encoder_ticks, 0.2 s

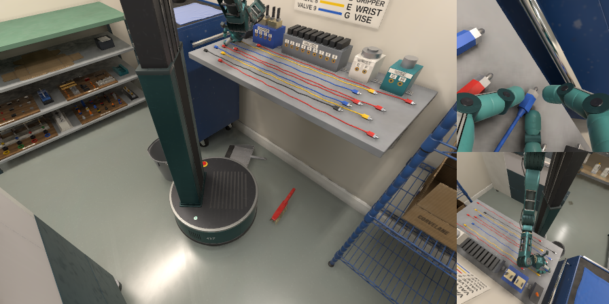R joints -72 36 55 42 -106 -10, 80 547 900, -53 60 -60, 45 80 40, 24, tips 0 -19 152, 18 10 152, -17 10 152. Torso joints 720. Base. Camera 162 -794 1391, -5 69 -72, 100 4 -3
1233,2456,2671,2528,840,1935,24,0,-19,152,18,10,152,-17,10,152,720,0,0,2048

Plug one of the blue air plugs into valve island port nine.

1233,2461,2642,2521,857,1927,25,0,-21,152,18,11,153,-18,10,153,720,0,0,2048
